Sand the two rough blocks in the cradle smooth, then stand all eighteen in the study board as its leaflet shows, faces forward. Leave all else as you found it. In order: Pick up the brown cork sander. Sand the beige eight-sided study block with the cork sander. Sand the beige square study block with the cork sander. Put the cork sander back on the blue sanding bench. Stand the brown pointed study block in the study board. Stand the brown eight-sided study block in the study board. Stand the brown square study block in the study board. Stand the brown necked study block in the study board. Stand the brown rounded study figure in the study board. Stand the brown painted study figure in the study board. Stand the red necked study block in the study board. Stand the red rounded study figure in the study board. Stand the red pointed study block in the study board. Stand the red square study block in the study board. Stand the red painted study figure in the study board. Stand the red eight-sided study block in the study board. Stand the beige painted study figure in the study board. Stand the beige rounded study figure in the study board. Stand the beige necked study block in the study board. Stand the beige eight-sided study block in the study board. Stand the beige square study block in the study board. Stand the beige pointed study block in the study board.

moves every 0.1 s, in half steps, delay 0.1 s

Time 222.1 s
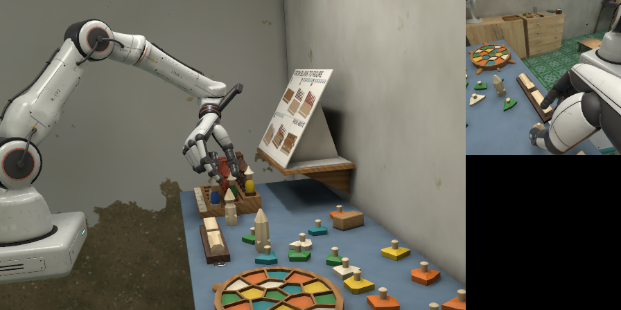C510 R490570606542583464435500424026t521534676i521600678m509562605r486557594l470556584e411476594

hold
hold
hold
R498516496
R498536496
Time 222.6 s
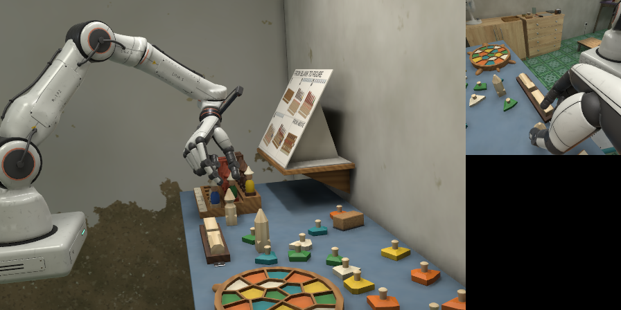C510 R490571606542583463434500425026t521534676i521600678m509562605r486557594l470556584e412477595

R498550498
R498552498
R498554498
R498552498502500500500
